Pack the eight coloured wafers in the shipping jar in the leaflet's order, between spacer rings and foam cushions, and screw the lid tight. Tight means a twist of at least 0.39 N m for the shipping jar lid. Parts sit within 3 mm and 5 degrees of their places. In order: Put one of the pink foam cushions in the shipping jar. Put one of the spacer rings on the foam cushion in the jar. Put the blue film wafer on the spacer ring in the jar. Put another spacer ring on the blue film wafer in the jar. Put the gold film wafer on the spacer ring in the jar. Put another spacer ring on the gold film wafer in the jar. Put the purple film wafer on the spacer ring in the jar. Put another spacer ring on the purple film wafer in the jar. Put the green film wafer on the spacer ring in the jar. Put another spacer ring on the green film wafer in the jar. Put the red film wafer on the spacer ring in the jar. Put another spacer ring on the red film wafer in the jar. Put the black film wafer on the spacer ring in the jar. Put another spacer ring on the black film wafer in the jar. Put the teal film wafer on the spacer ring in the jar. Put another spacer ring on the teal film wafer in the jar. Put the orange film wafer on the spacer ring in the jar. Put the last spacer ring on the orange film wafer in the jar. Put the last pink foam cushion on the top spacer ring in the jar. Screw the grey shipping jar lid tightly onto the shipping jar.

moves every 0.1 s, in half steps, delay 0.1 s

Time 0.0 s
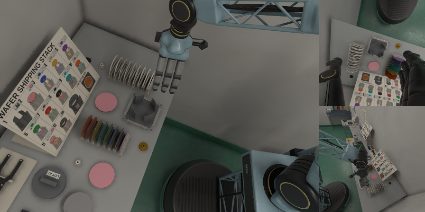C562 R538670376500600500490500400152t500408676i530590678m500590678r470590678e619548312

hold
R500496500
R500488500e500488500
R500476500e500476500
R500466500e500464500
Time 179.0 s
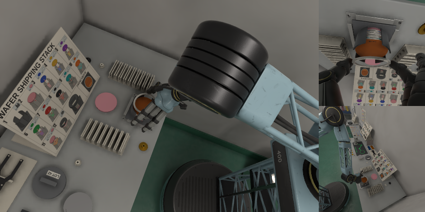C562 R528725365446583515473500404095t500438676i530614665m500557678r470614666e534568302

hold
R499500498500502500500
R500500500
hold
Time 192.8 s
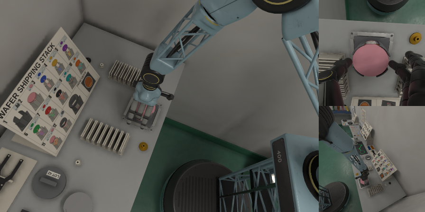C562 R526730365500600500467500406103t500432678i530594676m500559680r470596676e566553349

hold
Rm500508498
hold
Rm500504499
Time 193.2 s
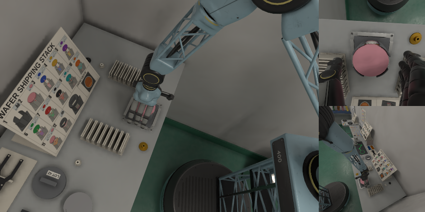C562 R526730365500600500467500406152t500408676i530591678m500586679r470591678e566553348

R500492500t500503500i500496500m500496500r500496500
R500474500t500507500i500492500m500492500r500493500
R498458497t500510500i500490500m500490500r500490500
R493450490t500510499i500490499m500491499r500490499
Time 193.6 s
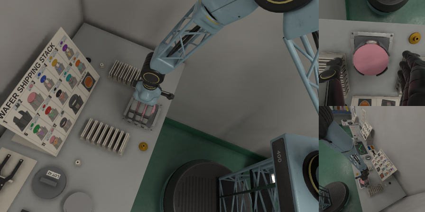C562 R526728365500600500467500406151t500411677i530586678m500585679r470586679e567551348

R482460481t500507499i500495499m500497499r500496499
R468480471t500501500i500497500m500497500r500497500
R452496458t500501500m500499500
R438500445t500502500r500498500
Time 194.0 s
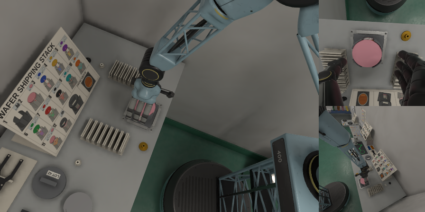C562 R522720361500600500467500406134t500420676i530577678m500577678r470578678e569546344

R426500430t500503501i500497501m500498501r500497501
R413500414t500500499i500499500m500499500r500499500
R399500404t500502500i500498500m500499500r500499500
R391500397t500508501i500496500m500496500r500496500e439522421
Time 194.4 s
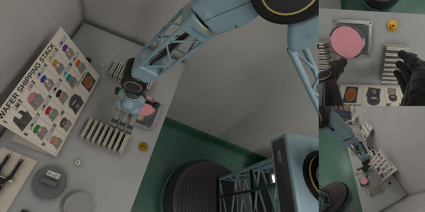C562 R507720347501600500467500406131t500421677i530575678m500575679r470575679e559548335

R389500394t500500499i500501500m500501500r500501500
R388500392t500499500
R386500394i500503500
R386500394t500498500
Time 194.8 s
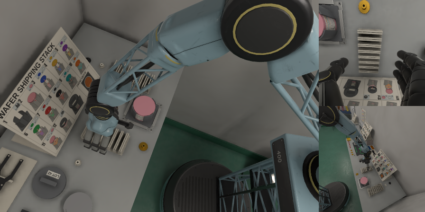C562 R484720326501600500467501406128t500424676i530575678m500575679r470575679e547554319

R388500392
R392500395
R397500403
R408500415
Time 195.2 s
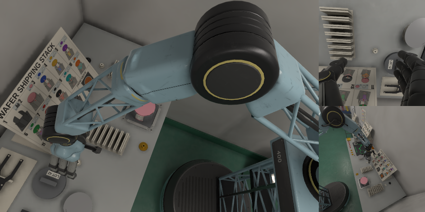C562 R461720304501600500466501406130t500422676i530576678m500576679r470576679e536564304

R422508428
R437522439
R451540453
R463558467
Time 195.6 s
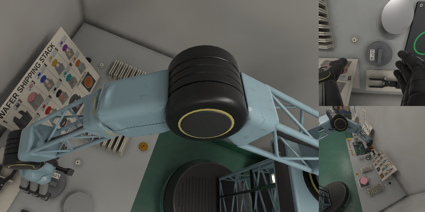C562 R444722288502600500467501406131t500422676i530576678m500576679r470576679e529576294

R476560480
R489550491
R496528498
R503512501
